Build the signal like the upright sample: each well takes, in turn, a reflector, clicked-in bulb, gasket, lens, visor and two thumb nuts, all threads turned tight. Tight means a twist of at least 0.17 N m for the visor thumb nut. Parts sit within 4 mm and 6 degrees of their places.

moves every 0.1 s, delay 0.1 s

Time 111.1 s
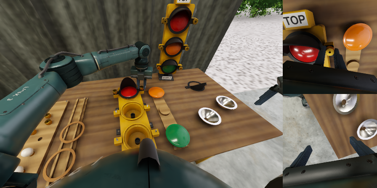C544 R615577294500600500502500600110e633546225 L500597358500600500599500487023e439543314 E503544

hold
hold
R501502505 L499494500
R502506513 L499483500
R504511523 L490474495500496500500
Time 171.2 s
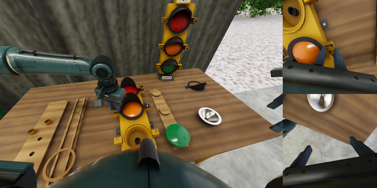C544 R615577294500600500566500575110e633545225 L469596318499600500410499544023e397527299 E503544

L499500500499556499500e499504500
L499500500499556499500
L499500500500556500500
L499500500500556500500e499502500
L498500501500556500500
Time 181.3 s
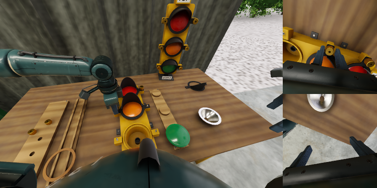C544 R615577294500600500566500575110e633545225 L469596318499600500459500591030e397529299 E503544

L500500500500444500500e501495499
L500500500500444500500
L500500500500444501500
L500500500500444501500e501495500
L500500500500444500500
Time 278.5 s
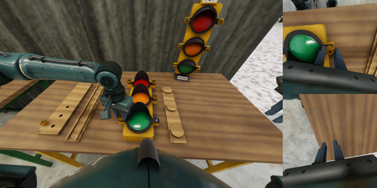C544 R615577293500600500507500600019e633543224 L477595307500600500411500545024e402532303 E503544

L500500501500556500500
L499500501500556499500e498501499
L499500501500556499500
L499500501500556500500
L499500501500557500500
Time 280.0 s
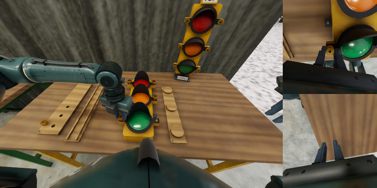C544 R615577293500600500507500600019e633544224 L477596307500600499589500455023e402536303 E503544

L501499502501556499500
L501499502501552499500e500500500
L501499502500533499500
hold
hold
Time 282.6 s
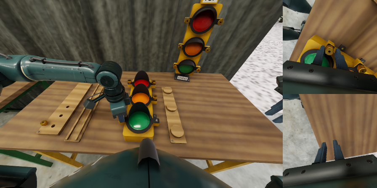C544 R615577293500600500507500600019e633544224 L477596307500600500460500592030e402534303 E503544

L500500500500444501500
L500500500500444500500e500496499
L500500500500445500500
L500500500500445500500
L500500500500444500500
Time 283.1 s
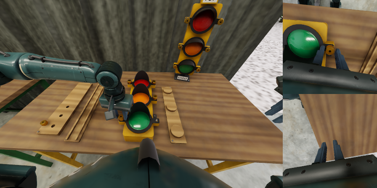C544 R615577293500600500507500600019e633544224 L477596307500600500401500511030e402532303 E503544

L500500500500448500500e499494499
L500500500500468500500
L500500500500488500500
L500500500
L500500500500500500470
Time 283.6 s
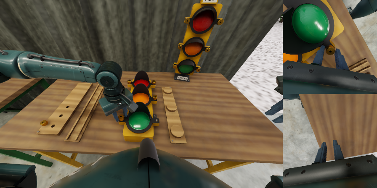C544 R615577293500600500507500600019e633544224 L477596307500600500418500443030e402530303 E503544

hold
hold
hold
hold
hold
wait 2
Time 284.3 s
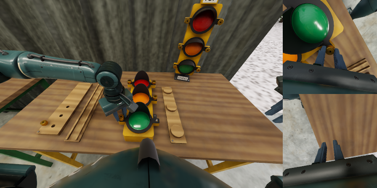C544 R615577293500600500507500600019e633544224 L477596307500600500418500443023e403530303 E503544

L501500501500504500500
L501500501500523500500
L501500501500544499500
L501500501500554499500
L500500501500556499500e501502500
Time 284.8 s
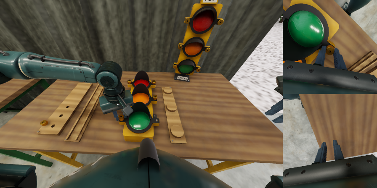C544 R615577293500600500507500600019e633544224 L477596307500600500404500473023e402531303 E503544

L500500501500556499500
L500500500500556500500
L500499500501556500500e499500500
L500499500500557499500
L499499501500556499500
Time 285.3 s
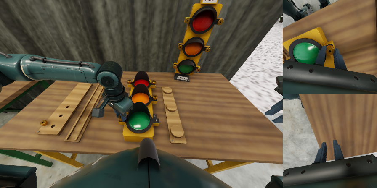C544 R615577293500600500507500600019e633544224 L477596307500600500429500570023e402533303 E503544

L499499501500556500500
L499499501500556500500e499500500
L499499501500556500500
L499499502500556499500
L499499502500556499500e498500499
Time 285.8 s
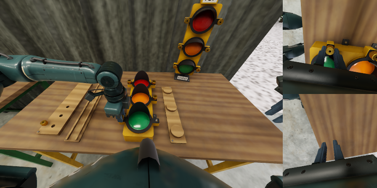C544 R615577293500600500507500600019e633544224 L477596307500600500525500597023e402534303 E503544

L499499502501555500500
L499499502501556500500
L499499503501556499500
L499499503501555499500e498500499
L500499503501556499500
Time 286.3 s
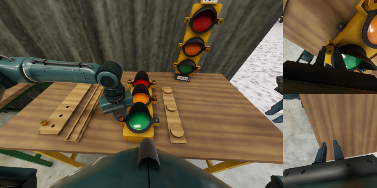C544 R615577293500600500507500600019e633544224 L477596307500600499596500527023e402536303 E503544

L500499503501556499500
L500499503501556499500e500501500
L500499503501556499500
L501499503501556498500
L501499503500552498500e499500499
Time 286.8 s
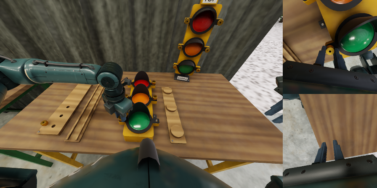C544 R615577293500600500507500600019e633544224 L477596307499600499572500430023e402537304 E503544

L501499502500533499500
hold
hold
hold
L501499502501499499510
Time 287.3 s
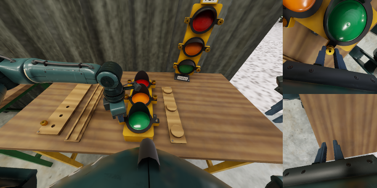C544 R615577293500600500507500600019e633544224 L477596307499600500529500404023e402537304 E503544

L501499502501495499507
L501500500500477500500
L500500500500457500500
L500500500500448500500
L500500500500447500500e501497500
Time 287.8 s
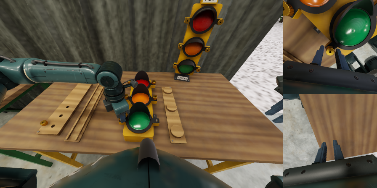C544 R615577293500600500507500600019e633544224 L477596307500600500559500419033e402537303 E503544

L500500499500446500500
L500500500500445500500
L500500500500445500500e502498500
L500500500500447500500
L500500500499447500500
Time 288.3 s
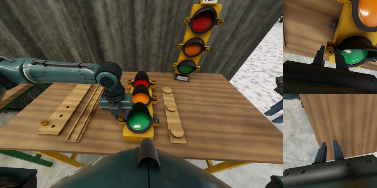C544 R615577293500600500507500600019e633544224 L477596307500600501600500507030e402536303 E503544

L500500500499446501500e500495500
L500500500500446501500
L500500500500446501500
L500500500500446500500
L500500500500445500500
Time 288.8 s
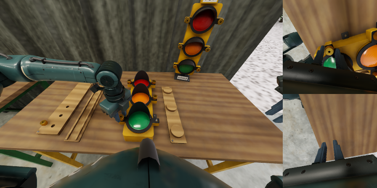C544 R615577293500600500507500600019e633543224 L477595307500600500548500588030e402534303 E503544

L500500500500446500500e502496500
L500500500500446501500
L500500500500447501500
L500500500500446500500
L500500500500446500500e500496499
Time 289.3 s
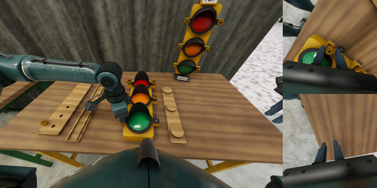C544 R615577293500600500507500600019e633544224 L477596307500600500451500587030e402534303 E503544

L500500500500446500500
L500499500500446500500
L500499500500446500500
L500500500500446500500e502496500
L500500500500446500500
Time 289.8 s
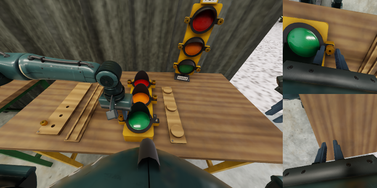C544 R615577293500600500507500600019e633544224 L477595307500600500400500505030e402532303 E503544

L500500500500446500500
L500500500499446500500e500496499
L500500500499447500500
L500500500500450501500
L500500500500469501500
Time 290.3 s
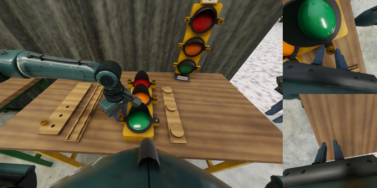C544 R615577293500600500507500600019e633544224 L477595307501600500442500418030e402530303 E503544

L500500500500488500500
hold
L500500500500500500470
hold
hold
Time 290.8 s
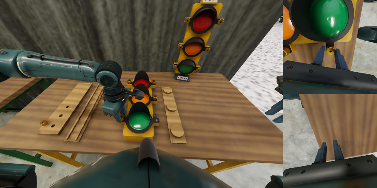C544 R615577293500600500507500600019e633544224 L477595307500600500468500405025e403530303 E503544

hold
L500500501501504500500
L500500501501522500500
L500500501500541499500
L500500501500551499500e500501500
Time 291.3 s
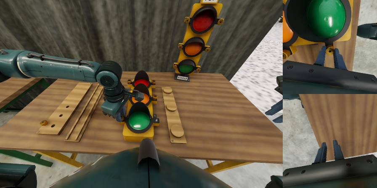C544 R615577293500600500507500600019e633543224 L477595307500600500455500411023e403530303 E503544

L500500501500552499500
L500500501501552499500
L500500501501553499500
L500500501500553499500e501501500
L500500501500553499500
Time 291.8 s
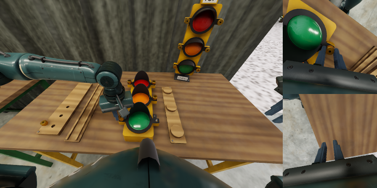C544 R615577293500600500507500600019e633544224 L477596307500600500401500485023e402532303 E503544

L500500501500553499500
L500500501500553499500e500503500
L500500501500552499500
L500500501500552499500
L500500501500552499500e498500499
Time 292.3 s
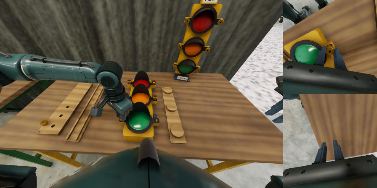C544 R615577293500600500507500600019e633544224 L477596307499600500433500574023e402533303 E503544

L500500501500552499500
L500500501500552499500
L500500502500552499500
L500500502500552499500e500501500
L500500502500552499500
